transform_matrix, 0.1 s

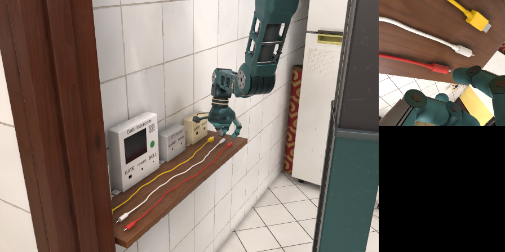R 271 -355 49, -12 -46 -88, -22 -86 47, 35, tips 0 30 106, 21 12 152, -21 12 152. Base. Camera 12 959 611, 28 -89 -36, -96 -29 -1
matrix: 0.970 -0.215 -0.117 0.271 -0.245 -0.856 -0.456 -0.355 -0.002 0.470 -0.882 0.049; gripper: 0.035; thumb: 0.000 0.030 0.106; index: 0.021 0.012 0.152; middle: -0.021 0.012 0.152
base: 0.000 0.000 0.000

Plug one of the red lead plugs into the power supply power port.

matrix: 0.970 -0.215 -0.116 0.271 -0.244 -0.856 -0.456 -0.355 -0.001 0.471 -0.882 0.031; gripper: 0.034; thumb: 0.000 0.030 0.105; index: 0.021 0.012 0.153; middle: -0.021 0.012 0.153
